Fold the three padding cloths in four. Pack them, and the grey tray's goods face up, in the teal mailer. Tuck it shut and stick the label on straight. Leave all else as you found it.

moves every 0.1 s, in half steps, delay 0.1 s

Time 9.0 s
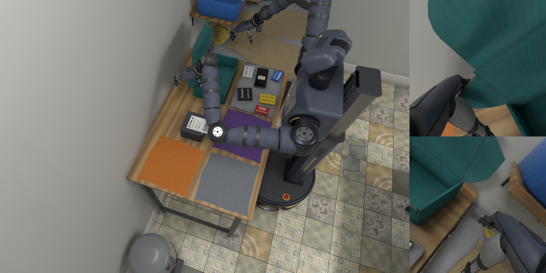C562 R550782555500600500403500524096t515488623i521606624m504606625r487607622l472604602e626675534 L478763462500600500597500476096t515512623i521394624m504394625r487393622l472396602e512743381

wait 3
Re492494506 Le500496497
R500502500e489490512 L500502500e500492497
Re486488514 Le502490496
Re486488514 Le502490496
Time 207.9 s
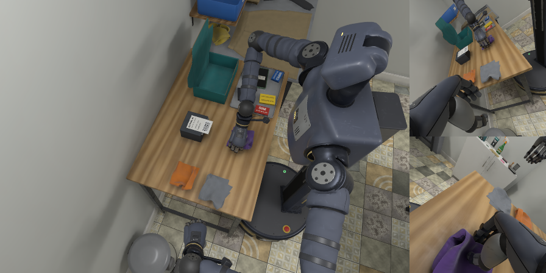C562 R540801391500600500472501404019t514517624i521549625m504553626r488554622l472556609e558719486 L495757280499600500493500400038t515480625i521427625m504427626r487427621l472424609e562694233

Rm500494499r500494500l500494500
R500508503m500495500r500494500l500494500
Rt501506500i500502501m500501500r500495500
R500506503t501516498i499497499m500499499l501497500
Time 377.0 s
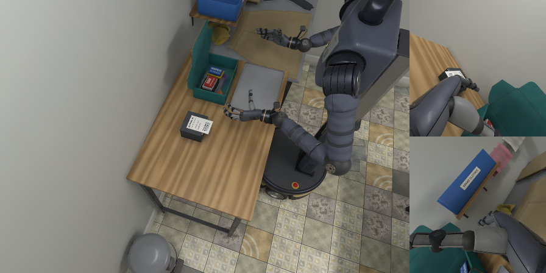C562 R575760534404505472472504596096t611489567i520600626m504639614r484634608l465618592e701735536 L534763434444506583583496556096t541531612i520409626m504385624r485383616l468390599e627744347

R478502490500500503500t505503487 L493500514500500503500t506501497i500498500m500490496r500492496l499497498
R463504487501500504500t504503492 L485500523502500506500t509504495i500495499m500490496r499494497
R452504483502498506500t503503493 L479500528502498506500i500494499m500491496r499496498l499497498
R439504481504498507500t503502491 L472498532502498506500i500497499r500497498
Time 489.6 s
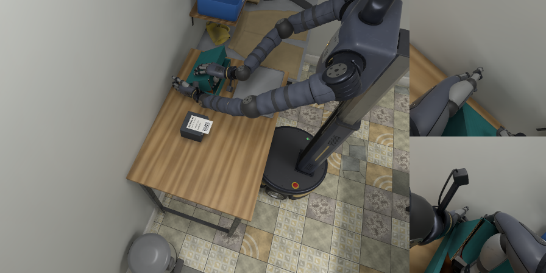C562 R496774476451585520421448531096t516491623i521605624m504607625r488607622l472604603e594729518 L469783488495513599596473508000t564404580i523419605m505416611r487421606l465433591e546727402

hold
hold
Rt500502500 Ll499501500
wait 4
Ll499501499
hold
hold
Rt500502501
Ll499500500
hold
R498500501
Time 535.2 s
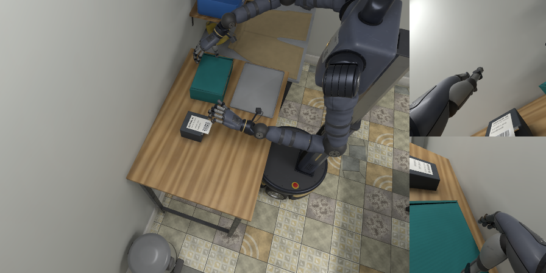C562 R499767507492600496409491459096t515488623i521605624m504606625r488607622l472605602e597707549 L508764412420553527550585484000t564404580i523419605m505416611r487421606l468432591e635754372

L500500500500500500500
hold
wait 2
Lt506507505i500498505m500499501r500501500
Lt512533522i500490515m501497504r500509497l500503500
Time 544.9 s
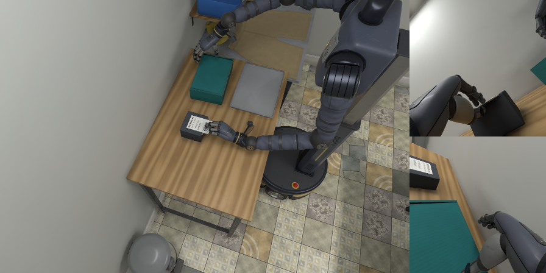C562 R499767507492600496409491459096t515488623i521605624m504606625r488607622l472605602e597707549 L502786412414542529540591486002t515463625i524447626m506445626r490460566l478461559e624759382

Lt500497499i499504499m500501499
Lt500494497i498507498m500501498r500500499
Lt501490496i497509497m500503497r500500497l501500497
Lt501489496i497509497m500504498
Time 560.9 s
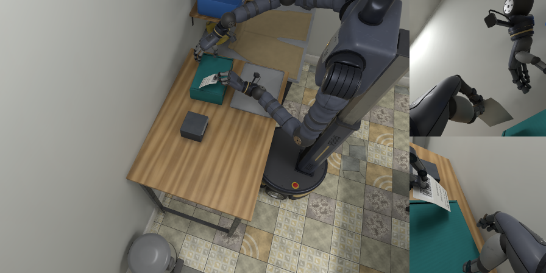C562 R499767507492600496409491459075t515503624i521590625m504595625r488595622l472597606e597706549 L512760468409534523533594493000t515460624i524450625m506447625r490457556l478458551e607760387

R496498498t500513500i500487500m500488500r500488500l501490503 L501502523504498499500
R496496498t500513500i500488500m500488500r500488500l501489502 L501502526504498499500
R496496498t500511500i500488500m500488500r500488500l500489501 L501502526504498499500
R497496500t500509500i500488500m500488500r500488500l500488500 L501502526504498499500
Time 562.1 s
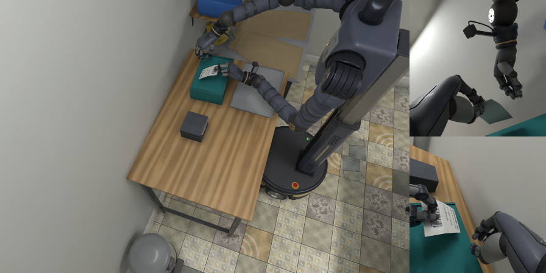C562 R496765506491600495410490458006t516538623i521556624m504561625r488561622l473563609e595706547 L512762484408534521536593503000t515461624i524451625m506447625r490457556l478458551e603759403

R496496498t500499500i500501500m500501500 L501506526503498500500e481496521
Rt500502500i500500501m500499500 L501506526503498500500e481494521
R499498498t499490503i500506502m500502501 L499508524e481494521
R497498500i500504501m500500501 L499508524503498497500e483494520
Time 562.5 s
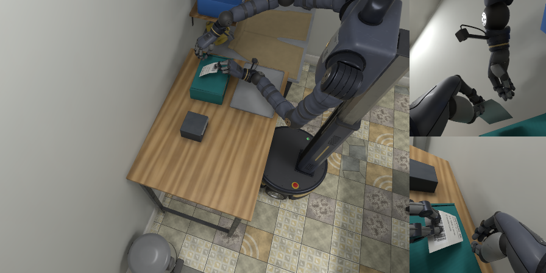C562 R496765506491600495410490458004t516539622i521557625m504560625r488561622l473563609e595706547 L512763489408534520536593505000t515461624i524451625m506447625r490457556l478458551e599758408

L500508521e483494520
R500498500 L501504520503500500500e486492517
R500498500 L502504514e486494512
L501502510e485496507
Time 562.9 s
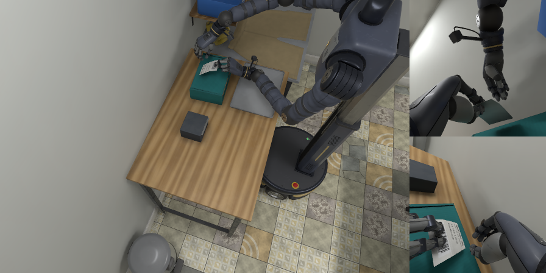C562 R495764506491600495410490458013t515533624i521560625m504561625r488561622l473563609e594706547 L512765494408534520536593507000t515461624i524451625m506447625r490457556l478458551e595757412

L500502503502498499500e491498502
hold
L500500500500500500500i499502499
hold
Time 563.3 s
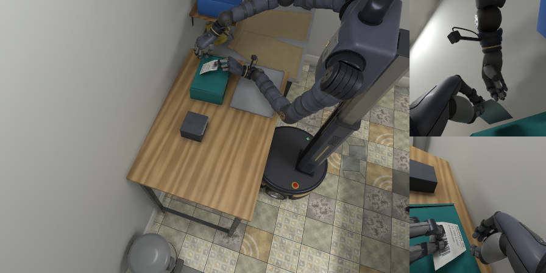C562 R495764506491600495410490458013t515533624i521560625m504561625r488561622l473563609e594706547 L512765494408534520536593507000t515460624i523451625m506447625r490457556l478458551e594756412

hold
L500502500
L500504500e493498501
L501508502502498499500e488496502
L503512500e487496503
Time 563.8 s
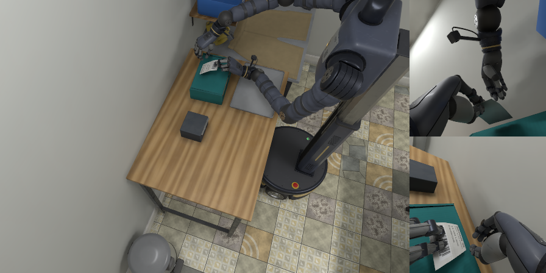C562 R495764506491600496410490458013t515533624i521560625m504561625r488561622l473563609e594706547 L512766494408534519536593508000t515460624i523451625m506447625r490457556l478458551e593756412

L504514502502498499500e488496505
L501516502e488496505
L503516500e490498503
L506516498e492498499
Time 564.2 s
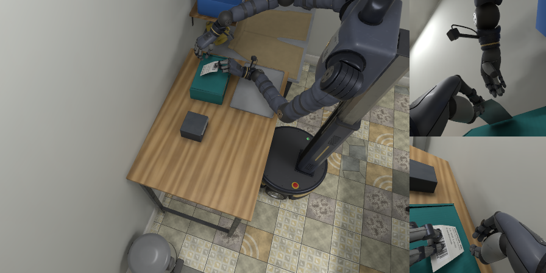C562 R495764506491600495410490458013t515533624i521560625m504561625r488561622l473563609e594706547 L513769494408535519537593509000t515460624i523451625m506447625r490457556l478458551e590755413

L507514496e492498499
L509514498e493498501
L509514498e493498501
L507514499e493498501
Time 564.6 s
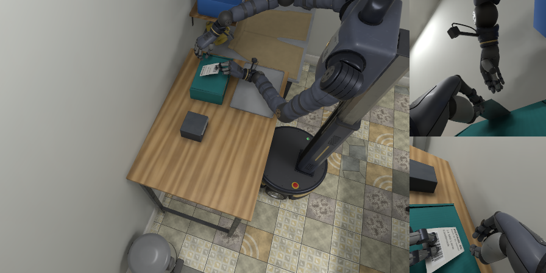C562 R495764506491600495410490458013t515533624i521560625m504561625r488561622l473563609e594706547 L515773494408535519537593509000t515460624i523451625m506447625r490457556l478458551e589755413

L506516498e491498502
L506516498e493498504
L504514499e493498504
L503512497e491498505
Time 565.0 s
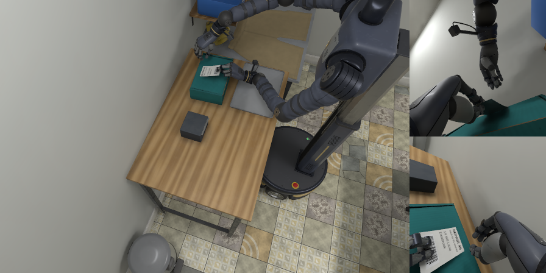C562 R495764506491600495410490458013t515533624i521560625m504561625r488561622l473563609e594706547 L516776493408535519537593509000t515460624i523451625m506447625r490457556l478458551e587754413

L502510499e490496503
L502506499e491496502
Le493500501
L500500500
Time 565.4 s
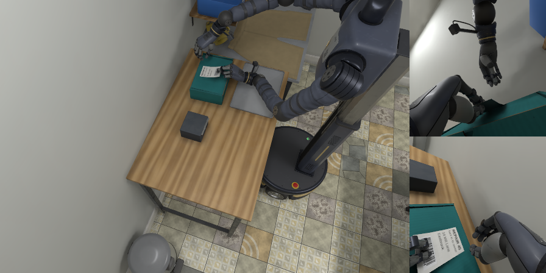C562 R495764506491600495410490458013t515533624i521560625m504561625r488561622l473563609e594706547 L516778493408535519537593509000t515460624i523451625m506447625r490457556l478458551e586753414

hold
R500498500
hold
R500504494
R499510490502500499500
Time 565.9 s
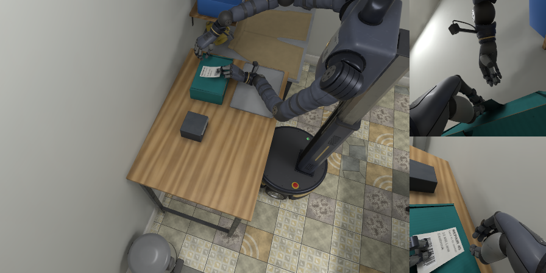C562 R495765506491600496410490458013t515533624i521560625m504561625r488561622l473563609e594706547 L516777493408535519537593509000t515460624i523451625m506447625r490457556l478458551e585754413

R500518484503498497500
R500522482503498497500
R502524480502498496500
R503524482502498496500
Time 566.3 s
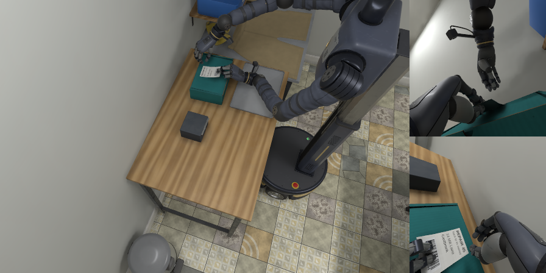C562 R496769502494600497410493456013t515533624i521560625m504561625r488561622l473563609e593707543 L516777493408535519537593509000t515460624i523451625m506447625r490457556l478458551e585754413

R504524483502498496500
R503524485503498497500
R503526485503498497500
R503526485
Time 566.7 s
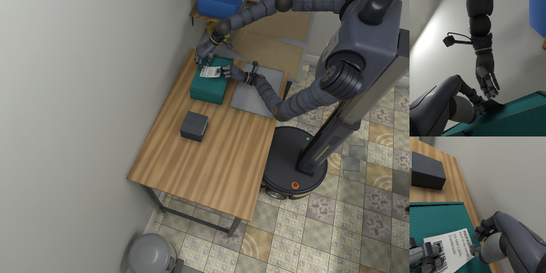C562 R496775499496600499411496455013t515533624i521560625m504561625r488561622l473563609e591709540 L516777493408535519537593509000t515460624i523451625m506447625r490457556l478458551e585754413

R502520487500500497500
R504514492
R502508496
Lt502490497
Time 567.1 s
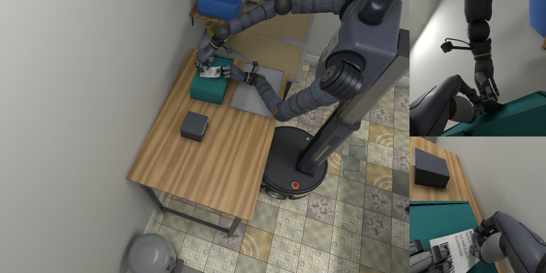C562 R497778497497600499411497455013t515533624i521560625m504561625r488561622l473563609e591711538 L516777493408535519537593509000t515460624i523451625m506447625r490457556l478458551e585754413

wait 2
R500500500
R500502500
R500506500
R500508500
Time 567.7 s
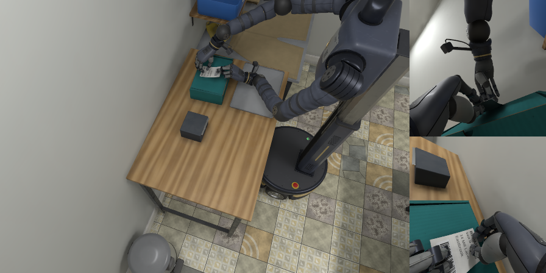C562 R497778497497600499411497455013t515533624i521560625m504561625r488561622l473563609e591711537 L516777493408535519537593509000t515460624i523451625m506447625r490457556l478458551e585754413

R500506500
R500506500
R500506500
R500506500
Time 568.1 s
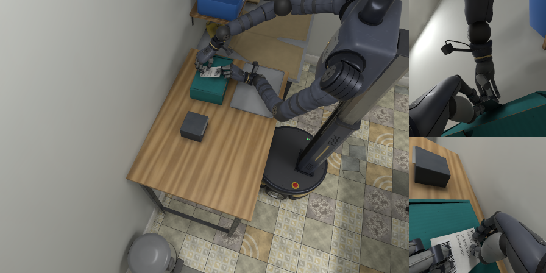C562 R497780497497600499411497455013t515533624i521560625m504561625r488561622l473563609e591712537 L516777493408535519537593509000t515460624i523451625m506447625r490457556l478458551e585754413

R500506500
R500508500
hold
R503508500
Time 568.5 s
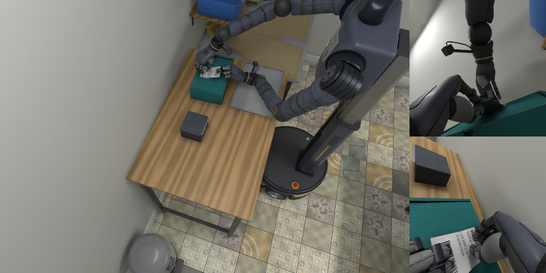C562 R496780497497600499411497455013t515532624i521560625m504560625r488561622l473563609e591712536 L516777493408535519537593509000t515460624i523451625m506447625r490457556l478458551e585754414

Rt500501501
hold
R500500500
hold
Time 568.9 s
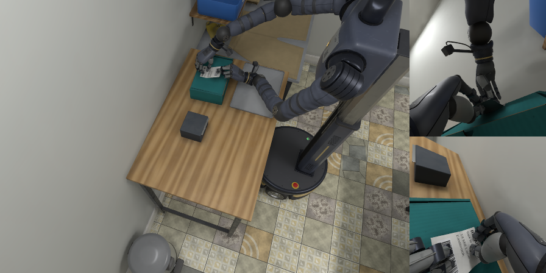C562 R497780497497600499411497455012t515534625i521560625m504560625r488561622l473563609e591712537 L516777493408535519537593509000t515460624i523451625m506447625r490457556l478458551e585754414

hold
R500502500t499500500
hold
hold
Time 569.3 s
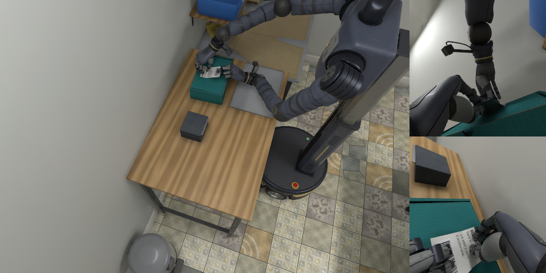C562 R497780497497600499411497455012t515533625i521560625m504560625r488561622l473563609e591712536 L516777493408535519537593509000t515460624i523451625m506447625r490457556l478458551e585754413

hold
R500504500t499500499
R500506500
R500508500
hold
R500508500
hold
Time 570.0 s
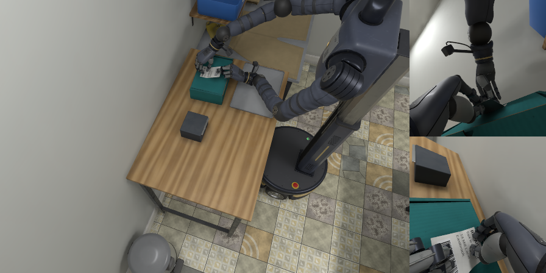C562 R496780497497600499411497455013t515532624i521560625m504560625r488561622l473563609e591713536 L516777493408535519537593509000t515460624i524451625m506447625r490457556l478458551e585754414

hold
R500510500 Lt503489496i500502499
hold
hold
Rm500501500
hold
Rt499501501
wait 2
R501510502
Rt500501500
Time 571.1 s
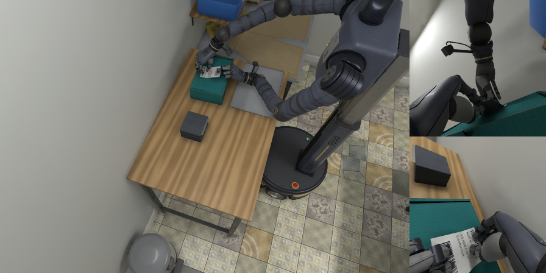C562 R497780497497600499411497455013t515533625i521560625m504561625r488561622l473563609e590712536 L516777493408535519537593509000t515460624i524451625m506447625r490457556l478458551e585754414

Lt500501500i500497501m500497500l501500500
Rt500501499 Lt501500500
Lt500499500
Lt500499500i500497501m500497500
hold
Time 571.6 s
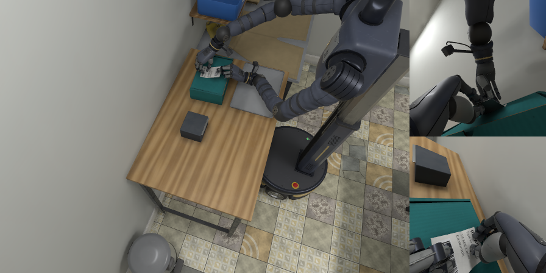C562 R497780497497600499411497455013t515533624i521560625m504561625r488561622l473563609e591713536 L516777493408535519537593509000t515461624i524449626m506444625r490457556l478458551e585754413

Lm500497500
Li500497501m500497500
hold
Lm500497500
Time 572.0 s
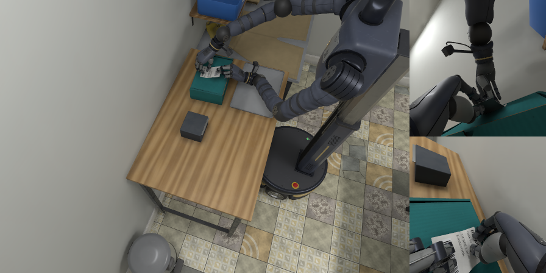C562 R497780497497600499411497455013t515533624i521560625m504561625r488561622l473563609e591713536 L516777493408535519537593509004t515461624i523445627m506439625r490457556l478458551e585754413

Li499497501
Lm500497500
Lm500497500
Li500498501
Rt500500501 Li501498501m500497500
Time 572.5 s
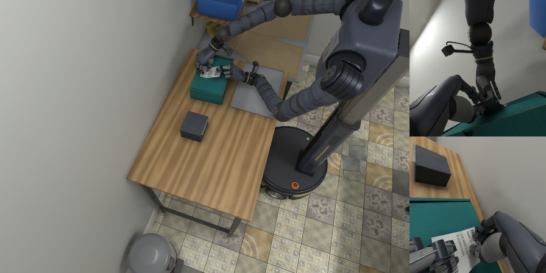C562 R497780497497600499411497455013t515533624i521560625m504561625r488561622l473563609e591713536 L516777493408535519537593509007t515461624i523442628m506436625r490457556l478458551e585754413

L502500499i501498501m500497500
L506500498m500497500e495500494
L513500497i500498500m500496500e494500492
L519498494m500496500e497500490
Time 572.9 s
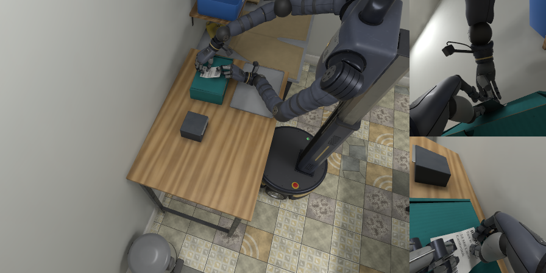C562 R496780497497600499411497455013t515533625i521560625m504561625r488561622l473563609e591712536 L517777493408535519537593509012t515463625i523441628m506432625r490457556l478458551e584753413

L525498495m500496501e502504487
Rt498502499 L526496494i500497501m500496501
R501510502t497503499 L525498495i500497501
Rt496503498 L526498496
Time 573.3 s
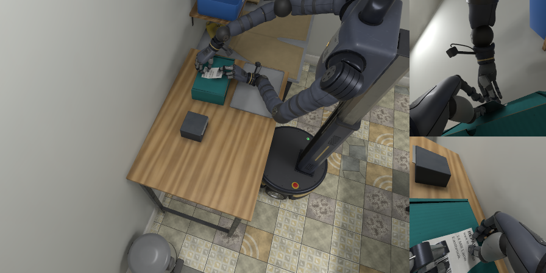C562 R497780497498600499411497455014t517532625i521560625m504561625r488561622l473563609e591712536 L521777491408535519537593509015t515464625i523440628m506427625r490457556l478458551e585754410

Rt496503499 L521498498i501498501
Rt496502499 L516496497
Rt496502499 L509498498i500498500
Rt496501500 Li499497501m499500500
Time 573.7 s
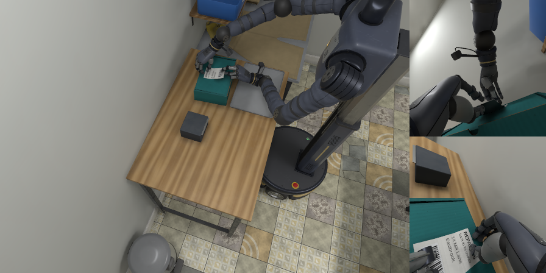C562 R497780497498600499411497455012t516534624i521560625m504561625r488561622l473563609e591713536 L525777491408535519537593509013t515461624i524439628m506427626r490457556l478458551e587755409

hold
R497510503t497500500 Li499497500m498499500
Rt497499500 Li499497500
R500512503
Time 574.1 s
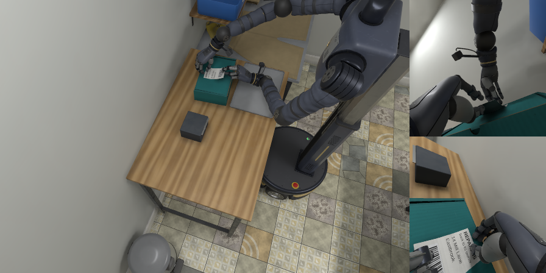C562 R497780497497600499411497455011t514535624i521560625m504561625r488561622l473563609e591713536 L525777491408535519537593509015t515460624i522435628m504426626r490457556l478458551e587755409

Li499497500
Li499497500
Rt499498501 L496502501
Li500498500
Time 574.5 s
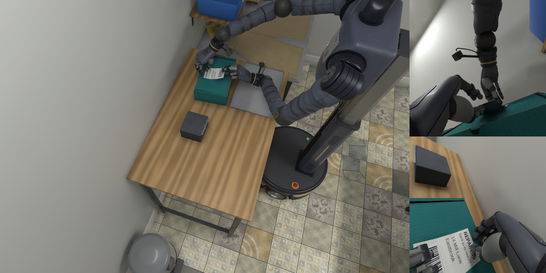C562 R497780497497600499411497455011t514535624i521560625m504561625r488561622l473563609e591713536 L524777491408535519537593509017t515460624i521431629m504426626r490457556l478458551e587755409

Rt500497501 L497502503i500498500
Li500498500
Rt500496501 Li500498500
Li500498500
L500500500i500498500
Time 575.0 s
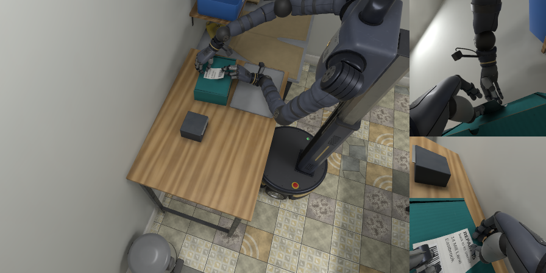C562 R496780497497600499411497455011t514534624i521560625m504561625r488561622l473563609e590713536 L524777491408535519537593509018t515460624i521428628m504426626r490457556l478458551e587755409

Rt500496501 L503500497i500498500
Rt501495502 L506502498i500498500
L507502499i500498500
L507500499i500498500
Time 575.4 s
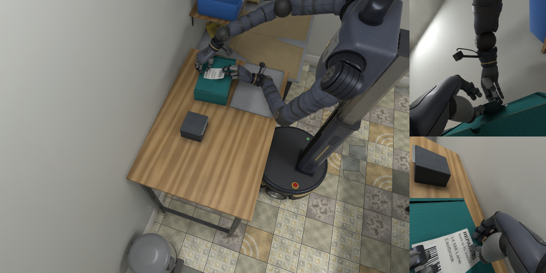C562 R496780497497600499411497455012t514534625i521560625m504561625r488561622l473563609e590713536 L526777491408535519537593509020t515460624i521426629m504426626r490457556l478458551e587755409

L507500499i500498500
L509502498i500498500
R503512500t501494501 L509502498i500498500
L504500499i500498500
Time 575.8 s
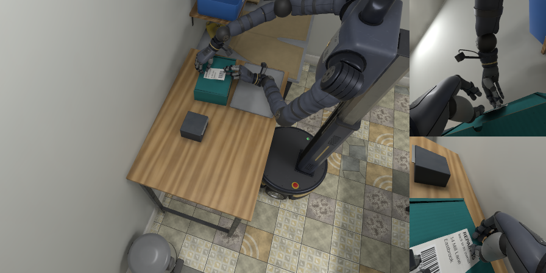C562 R496780497497600499411497455012t514534625i521560625m504561625r488561622l473563609e590713536 L528777490408535519537593509021t515460624i521424629m504426626r490457556l478458551e588756408

Li500498500
L500500500i500498500
Li500498500
Rt502494501 Li500498500
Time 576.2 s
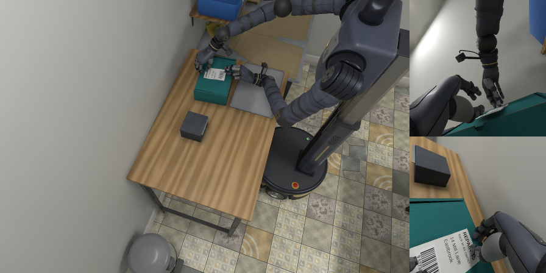C562 R496780497497600499411497455012t514534624i521560625m504561625r488561622l473563609e590713536 L528776490408535519537593509022t515460624i521421629m504426626r490457556l478458551e589756408

Li500498500
Li500498500
Rt502493501 L500500500t500514501i503504497m502498500r500503507l500502506
L509496495t500529501i503496497m502490500l501502506
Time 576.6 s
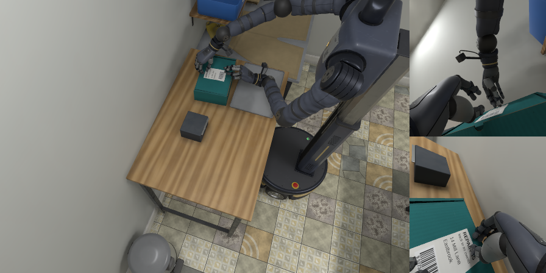C562 R496780497497600499411497455012t515533624i521560625m504561625r488561622l473563609e590713536 L528776490408535519537593509029t515467625i523422627m505424626r490459559l478460554e589756408

L519492492t500536500i502486498m502482500
L530488483t500535499i500477499m501476500r500500502l500500502
Rt502494502 L536486475t501528497i500482499m500478499r500500502l500500502e509506464
L533486462497504497500t500527495m500486499
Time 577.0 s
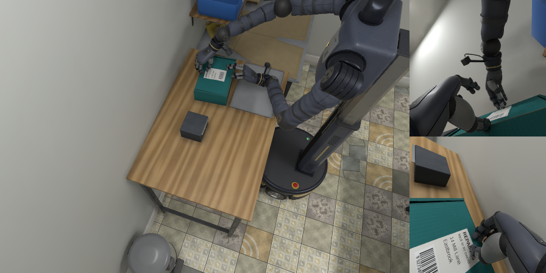C562 R496780497497600499411497455013t515533624i521560625m504561625r488561622l473563609e591713536 L535773485408535519537593508093t516506624i524399625m506397625r490459564l478460558e591757402

L521480453495508497500t500514496i500494498r500500502l500500502
L513478442493508495500t499504499i500496499r500500502
R503512500 L507478431493510495500t499499501
L499480425492510496500l501501501e484482404
